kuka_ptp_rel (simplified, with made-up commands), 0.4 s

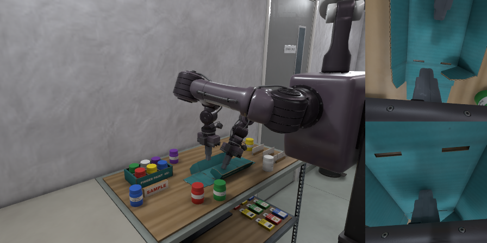R joints 76 31 -101 86 -44 12 51, 493 11 27, -4 58 -81, -100 -7 0, 0. L joints 102 25 -114 91 -71 11 70, 503 110 103, 0 0 -100, -100 -8 0, 0. Torso joints 803. Base. Camera -253 769 553, 80 -54 -26, -57 -82 -2

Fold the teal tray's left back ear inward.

R: PTP_REL {A1 0.02, A2 0.08, A3 0.02, A4 0.22, A5 0.00, A6 -0.14, A7 0.07}
L: PTP_REL {A1 -2.16, A2 -4.52, A3 -3.40, A4 -20.13, A5 0.65, A6 6.06, A7 -14.39}
